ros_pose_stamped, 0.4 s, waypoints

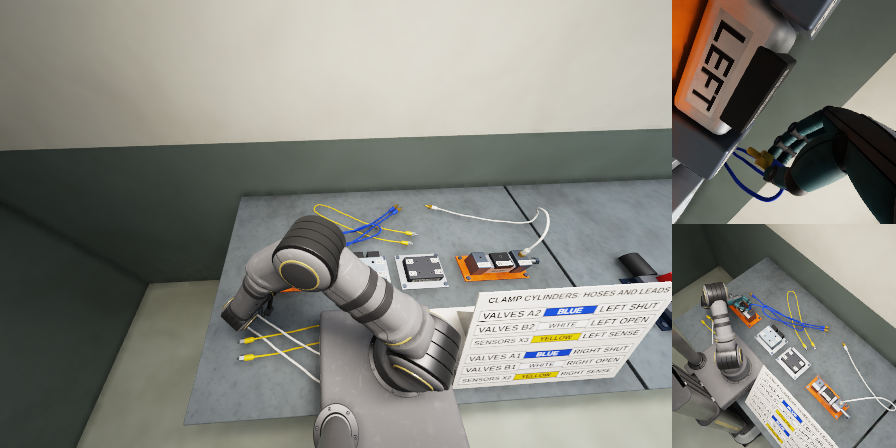R 314 221 956, 26 -94 -21, 96 26 3, 8, tips 12 27 104, 20 47 105, 6 48 105. Base. Camera 12 156 1543, 59 -3 -81, -6 -100 0
pose: {position: {x: 0.3140, y: 0.2214, z: 0.9563}, orientation: {x: 0.480, y: 0.613, z: -0.373, w: 0.505}}
gripper: {position: 0.0078}
thumb: {thumb_x: 0.0122, thumb_y: 0.0272, thumb_z: 0.1041}
index: {index_x: 0.0205, index_y: 0.0471, index_z: 0.1049}
middle: {middle_x: 0.0064, middle_y: 0.0482, middle_z: 0.1055}
base: {forward: 0.0000, left: 0.0000, turn_left: 0.000}

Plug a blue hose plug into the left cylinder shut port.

pose: {position: {x: 0.3140, y: 0.2207, z: 0.9444}, orientation: {x: 0.480, y: 0.603, z: -0.372, w: 0.516}}
gripper: {position: 0.0000}
thumb: {thumb_x: 0.0151, thumb_y: 0.0482, thumb_z: 0.0958}
index: {index_x: 0.0183, index_y: 0.0387, index_z: 0.1017}
middle: {middle_x: 0.0045, middle_y: 0.0368, middle_z: 0.0994}
base: {forward: 0.0000, left: -0.0001, turn_left: 0.000}
